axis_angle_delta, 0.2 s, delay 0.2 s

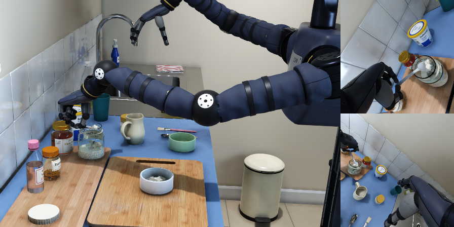R 572 -272 347, 0 0 -100, 100 0 0, 96, tips 15 -12 123, 21 106 124, 4 106 125, -13 107 122, -28 104 102. L 775 75 131, 14 14 -98, -85 53 -4, 0, tips 18 -35 107, 19 -55 108, 7 -44 65, -10 -43 58, -22 -41 53. Camera 465 1386 631, 1 -95 -32, -100 -3 4

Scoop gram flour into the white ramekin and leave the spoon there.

right position: 0.0 0.0 0.0
left position: 0.2 0.5 3.5; rotation: -0.90 0.43 0.03 4.3; gripper: 0.0; thumb: 0.0 -0.5 -0.3; index: 0.0 0.4 -0.2; middle: 0.0 0.0 0.0; ring: 0.0 0.0 0.0; little: 0.0 0.0 0.0
